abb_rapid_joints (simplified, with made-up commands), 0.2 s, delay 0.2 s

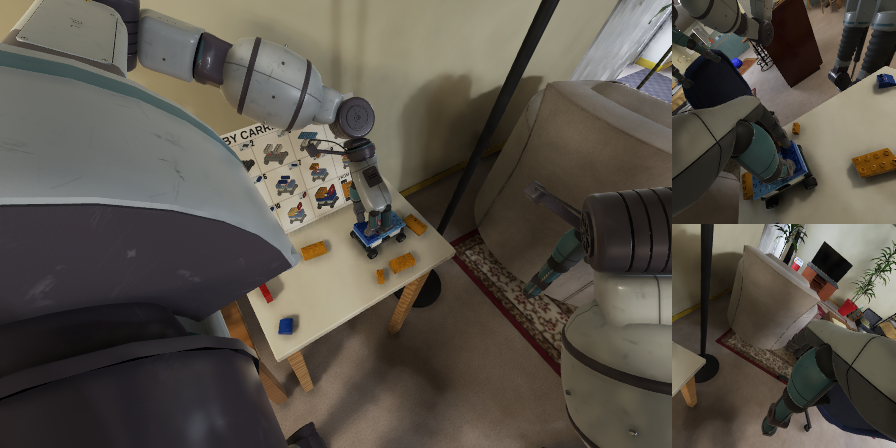R joints 56 9 -46 122 6 -115 49, 597 73 1000, 0 0 -100, 100 0 0, 119, tips 21 -14 152, 30 130 154, 6 130 155. L joints 82 88 -91 114 117 -51 -82, 443 407 856, 1 0 -100, -2 100 0, 22, tips 21 -34 154, 30 -76 155, 6 -77 154. Torso joints 498. Base. Head 58 53. Camera 142 63 1457, 31 51 -80, 85 -52 0
T_ROB_R: MoveAbsJ [56.3,8.7,-46.0,122.0,5.7,-114.7,48.9], v10, fine, tool0;
T_ROB_R: g_MoveTo 119.0;
T_ROB_R: Set_thumb [21.3,-13.5,151.9];
T_ROB_R: Set_index [30.0,129.6,153.6];
T_ROB_R: Set_middle [5.7,130.3,154.5];
T_ROB_L: MoveAbsJ [82.0,87.6,-90.7,114.2,117.2,-50.9,-82.2], v10, fine, tool0;
T_ROB_L: g_MoveTo 21.6;
T_ROB_L: Set_thumb [21.2,-34.4,153.5];
T_ROB_L: Set_index [29.7,-76.3,154.8];
T_ROB_L: Set_middle [5.7,-76.5,154.4];
Set_torso [498.1];
Set_base [0.0,0.0,0.0];
Set_head [58.5,53.3];

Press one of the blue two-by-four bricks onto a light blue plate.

T_ROB_R: Set_index [30.0,129.5,153.6];
T_ROB_R: Set_middle [5.7,130.2,154.5];
T_ROB_L: g_MoveTo 4.9;
T_ROB_L: Set_thumb [21.5,-43.6,153.6];
T_ROB_L: Set_index [29.7,-67.0,154.9];
T_ROB_L: Set_middle [5.7,-68.4,154.4];
Set_base [0.1,0.0,0.0];
